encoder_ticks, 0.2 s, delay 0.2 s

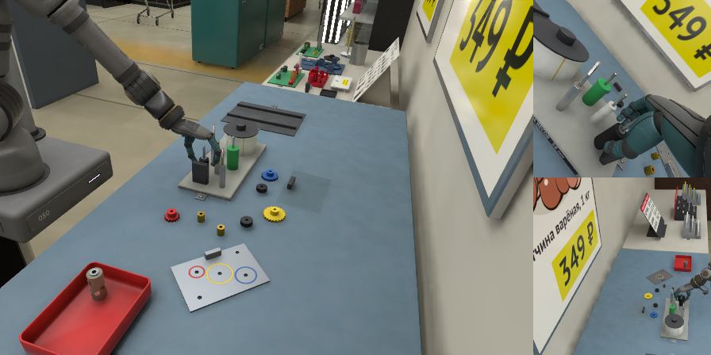R joints -32 9 6 132 -100 22 122, 424 216 65, 16 3 -99, 98 14 17, 37, tips 13 15 105, 18 64 106, 3 64 105. Torso joints 531. Base. Camera 759 -486 528, -20 81 -55, 95 29 9
1684,2152,2121,3554,909,2303,3438,37,13,15,105,18,64,106,3,64,105,531,0,0,2048

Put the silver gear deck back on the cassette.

1698,2048,2125,3524,1243,2304,3084,30,13,20,105,17,58,106,3,59,105,531,0,0,2048
